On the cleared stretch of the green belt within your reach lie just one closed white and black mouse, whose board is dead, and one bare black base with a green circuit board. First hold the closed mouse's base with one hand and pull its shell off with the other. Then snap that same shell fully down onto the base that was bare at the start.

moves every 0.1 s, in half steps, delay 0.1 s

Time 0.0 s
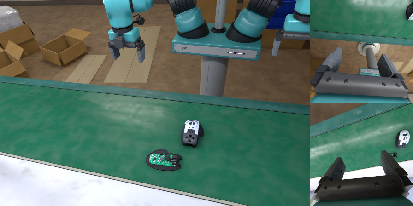C542 R469605423500600500594500465094 L600598396500600500407500535094

hold
R497506494501508496500 L491504495500512500500
R493514481501524492500 L476508485500528500500
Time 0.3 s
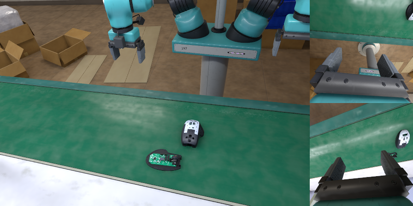C542 R469605423501600500593500464094 L600598396500600500407500537094

R486524466504542486500 L457516472500548500500
R484534455505556478500 L443524462500568500500
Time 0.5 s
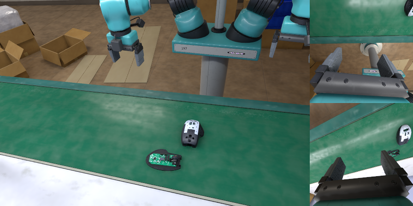C542 R468607420505600501588496454094 L596599394500600500413500549094

R481542447507564475500 L431530456500580500500
R481544445508566473500 L431532460500582500500
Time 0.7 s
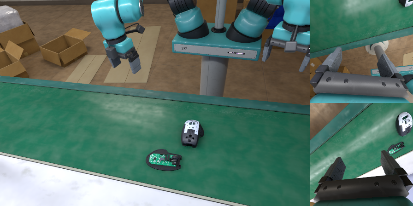C542 R466611415514599501575490435094 L589602389500600500430500571094

R482546443510566471500 L428536462500584500500
R483542445510564471500 L428534466500582502500
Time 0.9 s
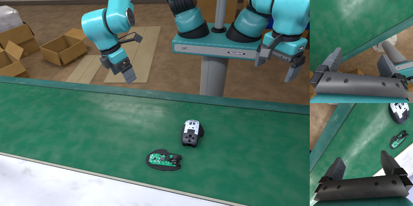C542 R464616408524597500554486417094 L582606385500600500456500590094

R483544445510564469500 L428538468500582502500
R481544445511564465500 L425538472498582500500
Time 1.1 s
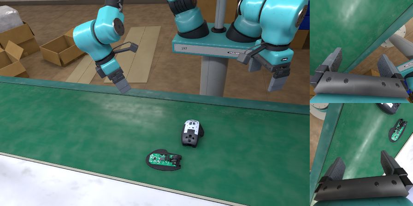C542 R462621402535594497531485406094 L574610381500600501486499599094

R481544445513560463500 L425540476498582500500
R481544447513558463500 L426542478500582500500
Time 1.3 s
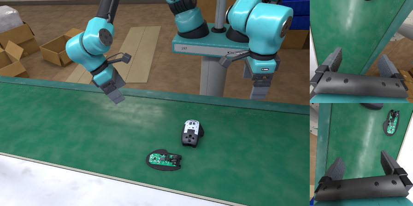C542 R460626396546589491505488401094 L565614378500600500518500598094

R484540455513550465500 L426546480500582500500
R484530466510538471500 L426546484500584502500
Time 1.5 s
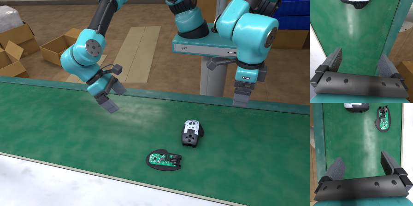C542 R458631390555582485483494402094 L557619376500600500547499588094

R491518481504524482500 L427546486500582502500
R497508492 L427548490500582500500
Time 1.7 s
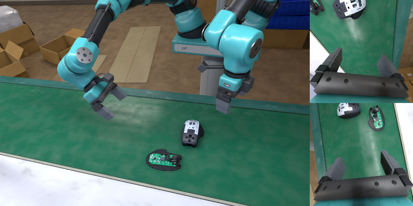C542 R457633387560577481471500404094 L549624374500600501573500569094

L426552492498584500500
L426552494498582502500
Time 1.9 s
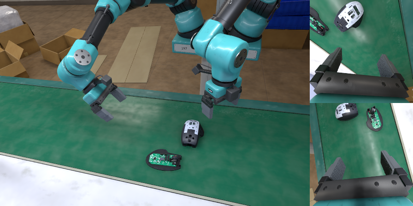C542 R457634387561577480468500405094 L541630373500600501590499543094

L426554498500582502500
L429556502500582500500
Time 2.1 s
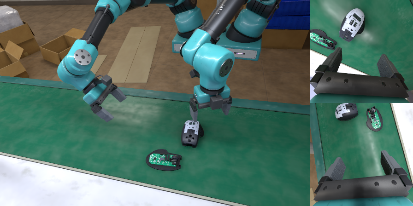C542 R457634387561577480468500405094 L532636373500600500599500512094

L441548504500572500500
L453536506500554500500
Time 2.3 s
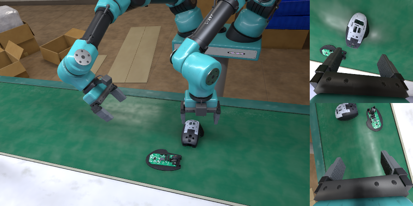C542 R457634387561577480468500405094 L525642373500600500598500482094

L473522502500532502500
hold
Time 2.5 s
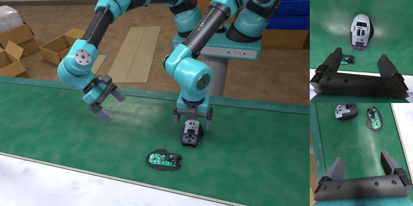C542 R457634387561577480468500405094 L521645374500600500594500465094

hold
L500500500
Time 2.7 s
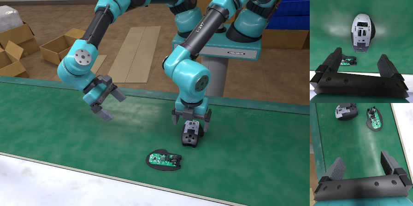C542 R457634387561577480468500405094 L520646374500600500593500462094

hold
L498512498
L495532491
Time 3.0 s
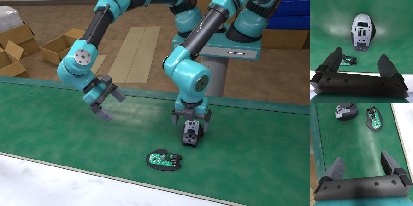C542 R457634387561577480468500405094 L520646374500600500593500462094

L493548489
L493552489500498500500
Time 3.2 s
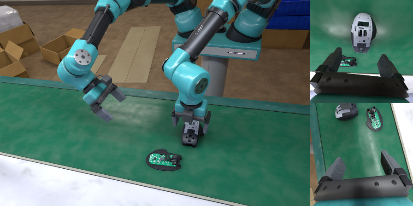C542 R457634387561577480468500405094 L519649373500600500593500463094

L495554491
L499562496
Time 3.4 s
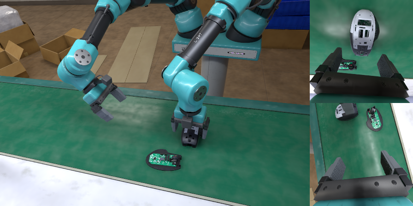C542 R457634387561577480468500405094 L519655372500600500593500463094

L500548500
L500522500
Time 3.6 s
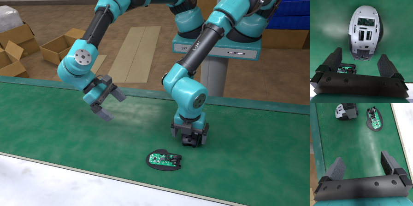C542 R457634387561577480468500405094 L519661371500600500593500463094

hold
hold
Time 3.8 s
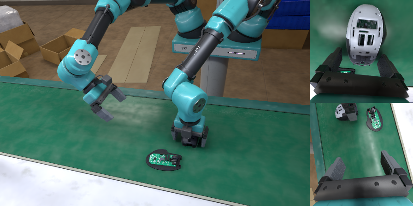C542 R457634387561577480468500405094 L518664371500600500593500463094

hold
L500504500
L500508500
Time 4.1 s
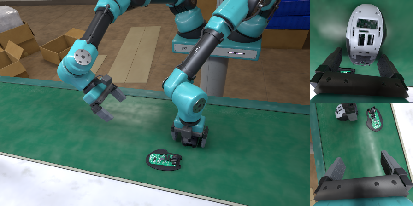C542 R457634387561577480468500405094 L518664371500600500593501463094

L500510500
L500510500
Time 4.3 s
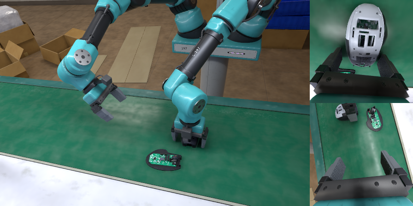C542 R457634387561577480468500405094 L518665371500600500593500463094

L500512500
L500512500
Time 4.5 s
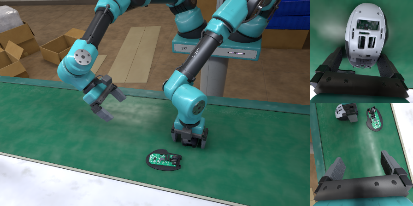C542 R457634387561577480468500405094 L518666371500600500593500463094

L500510500
L500500500
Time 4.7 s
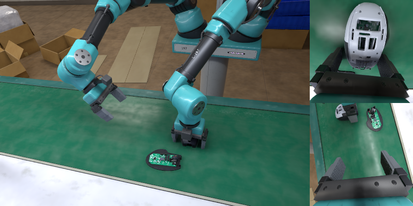C542 R457634387561577480468500405094 L518667371500600500593500464093

hold
hold
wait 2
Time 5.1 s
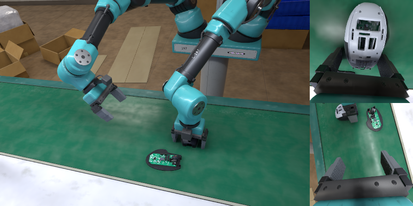C542 R457634387561577480468500405094 L518667371500600500593500463094

hold
L500500500500500500460
L500500500500500500460
L500500500500500500460
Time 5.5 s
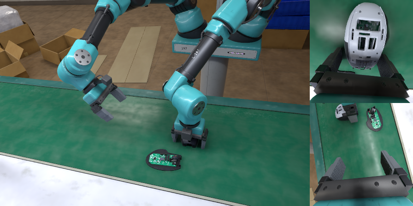C542 R457634387561577480468500405094 L518667371500600500593500464089

L500498500500500500460
L500498500500500500460
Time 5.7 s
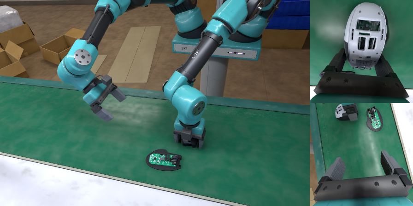C542 R457634387561577480468500405094 L518667371500600500593500464074

L500500500500500500490
L500500500500500500490
L500500500500500500490
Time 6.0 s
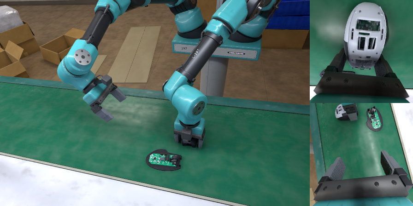C542 R457634387561577480468500405094 L518667371500600500593500464073

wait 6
L500492500
L502486498500498500500
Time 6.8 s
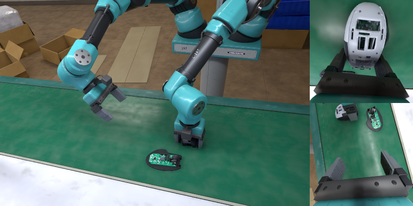C542 R457634387561577480468500405094 L518667371500600500593500464073

L506488497500488500500
L513492494500476500500
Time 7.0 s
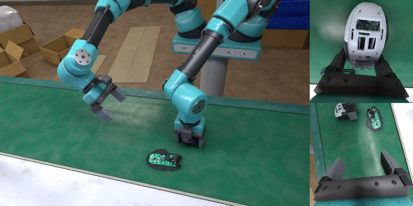C542 R457634387561577480468500405094 L519665371500600500594500465073

L521496493500460500500
L527498492500450500500
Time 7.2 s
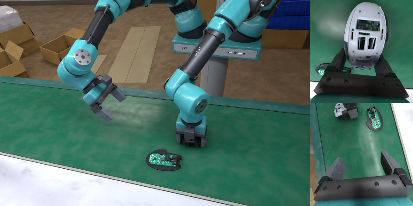C542 R457634387561577480468500405094 L520664370500600500597500476073

L529500492500444500500
L529498492500444500500
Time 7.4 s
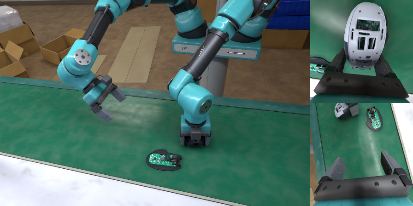C542 R457634387561577480468500405094 L524664369500600500600500497073

L529500494500444498500
L531500496502444498500
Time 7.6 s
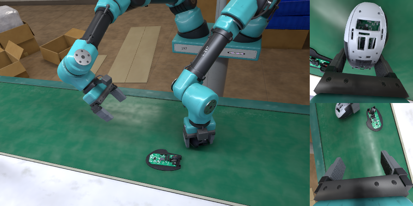C542 R457634387561577480468500405094 L527664369500600500598500518073

L530500500500444500500
L528498502500444500500
